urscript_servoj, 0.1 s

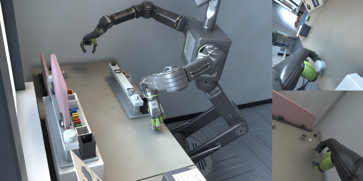R joints 102 32 -114 70 76 -51 53, 671 -221 164, 0 0 -100, 100 -9 0, 38, tips 15 20 124, 24 74 125, 7 74 125, -10 41 66, -22 39 59. L joints 95 49 -130 124 81 -97 166, 275 310 23, -30 -3 -95, 9 -100 1, 34, tips 15 -22 124, 24 -71 125, 6 -71 125, -10 -40 63, -21 -39 57. Torso joints 358. Base. Camera 508 1351 879, -9 -84 -53, -99 4 10
servoj([1.7824, 0.5575, -1.9837, 1.2235, 1.3286, -0.8978, 0.9234]) # right
rq_move(153) # right
set_thumb([0.015, 0.020, 0.124]) # right
set_index([0.024, 0.074, 0.125]) # right
set_middle([0.007, 0.074, 0.125]) # right
set_ring([-0.010, 0.041, 0.066]) # right
set_little([-0.022, 0.039, 0.059]) # right
servoj([1.6624, 0.8578, -2.2684, 2.1576, 1.4199, -1.6996, 2.8901]) # left
rq_move(165) # left
set_thumb([0.015, -0.022, 0.124]) # left
set_index([0.024, -0.071, 0.125]) # left
set_middle([0.006, -0.071, 0.125]) # left
set_ring([-0.010, -0.040, 0.063]) # left
set_little([-0.021, -0.039, 0.057]) # left
set_torso([0.358])
set_base([0.000, 0.000, 0.0000])

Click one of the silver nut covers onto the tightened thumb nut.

set_thumb([0.014, 0.020, 0.125]) # right
set_middle([0.007, 0.073, 0.125]) # right
set_little([-0.021, 0.039, 0.059]) # right
rq_move(205) # left
set_thumb([0.017, -0.050, 0.116]) # left
set_index([0.022, -0.057, 0.121]) # left
set_middle([0.005, -0.057, 0.120]) # left
set_ring([-0.010, -0.040, 0.061]) # left
set_little([-0.020, -0.040, 0.054]) # left
set_base([0.000, 0.000, 0.0002])
